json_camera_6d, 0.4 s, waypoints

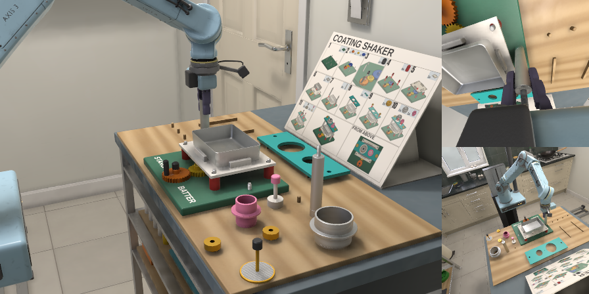R -36 -91 1203, 2 93 38, -36 -34 87, 21. Camera 1367, -2 -93 -38
{"arm": {"position": [-0.036, -0.091, 1.203], "rotation": [-0.934, 0.153, -0.324, -0.358, -0.345, 0.868], "gripper": 0.021}}

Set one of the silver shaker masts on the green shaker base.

{"arm": {"position": [-0.039, -0.094, 1.202], "rotation": [-0.981, 0.102, -0.163, -0.190, -0.365, 0.912], "gripper": 0.000}}
